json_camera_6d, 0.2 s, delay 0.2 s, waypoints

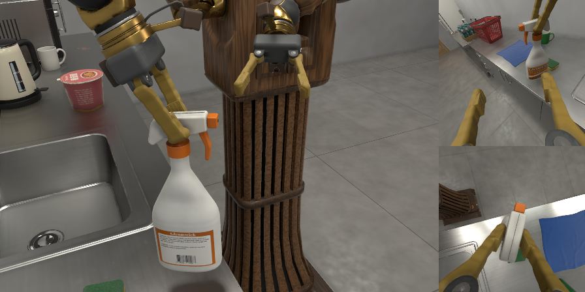R -55 -29 530, 46 80 39, -12 49 -87, 23. L 92 -103 687, -18 81 -56, -97 -7 21, 100. Camera 1446, -4 -87 -49
{"right": {"position": [-0.055, -0.029, 0.530], "rotation": [0.880, -0.353, -0.317, -0.117, 0.486, -0.866], "gripper": 0.023}, "left": {"position": [0.092, -0.103, 0.687], "rotation": [-0.131, -0.586, -0.800, -0.975, -0.070, 0.211], "gripper": 0.100}}

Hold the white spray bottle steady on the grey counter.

{"right": {"position": [0.055, -0.077, 0.606], "rotation": [0.868, -0.310, -0.388, -0.202, 0.493, -0.846], "gripper": 0.000}, "left": {"position": [0.094, -0.104, 0.688], "rotation": [-0.130, -0.587, -0.799, -0.975, -0.071, 0.211], "gripper": 0.100}}
